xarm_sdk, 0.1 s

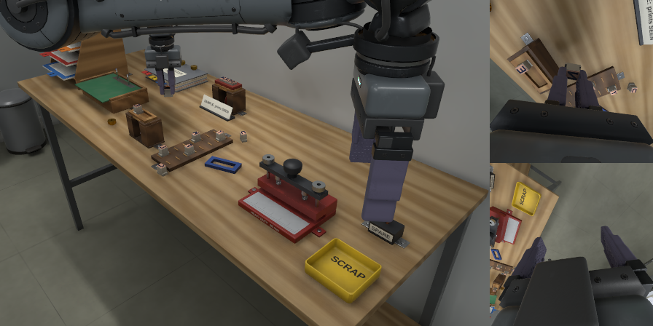R 536 -372 364, 0 0 -100, 0 -100 0, 94. L 100 370 141, 0 0 -100, 99 16 0, 19. Base. Camera 442 -745 618, -9 84 -54, 100 10 -2
right.set_servo_cartesian([535.8, -372.2, 363.5, -179.9, 0.0, 0.0])
right.set_gripper_position(850)
left.set_servo_cartesian([100.1, 370.2, 140.9, -179.8, 0.0, 99.0])
left.set_gripper_position(169)
base.move(0.0, 0.0, 0.0)

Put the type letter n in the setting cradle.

right.set_servo_cartesian([535.7, -372.4, 363.6, -180.0, 0.0, 0.0])
left.set_servo_cartesian([63.1, 338.4, 139.9, -179.8, 0.0, 122.0])
left.set_gripper_position(0)
base.move(-0.2, 0.1, 0.0)
